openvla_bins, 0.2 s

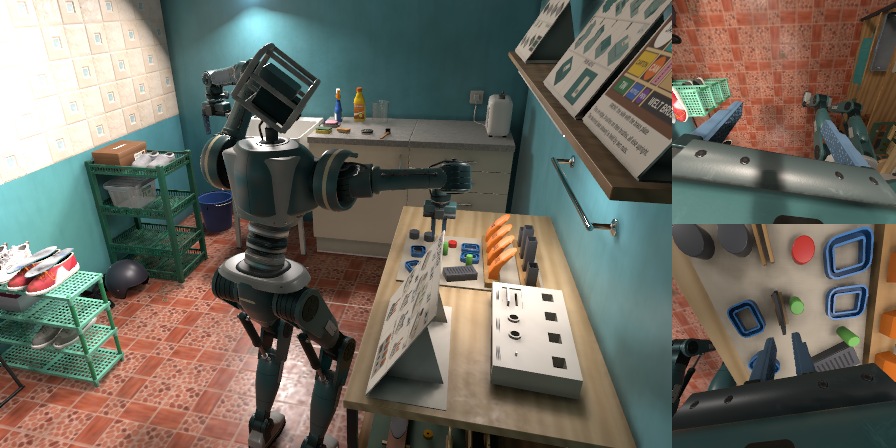R 368 36 1689, 3 90 43, 97 8 -24, 23. L -464 -363 1872, 2 90 43, 87 19 -45, 110. Base. Camera 870, -3 -90 -43

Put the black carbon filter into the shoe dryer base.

127 138 136 128 128 128 53 128 128 128 128 128 128 255 128 128 128
